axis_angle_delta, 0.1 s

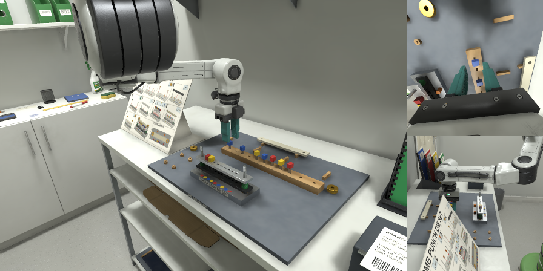R 753 230 82, 0 0 -100, 100 -1 0, 34. Base. Camera 169 -333 443, 58 71 -40, 75 -66 -7

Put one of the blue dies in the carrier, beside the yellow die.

position: 0.0 0.0 -1.2
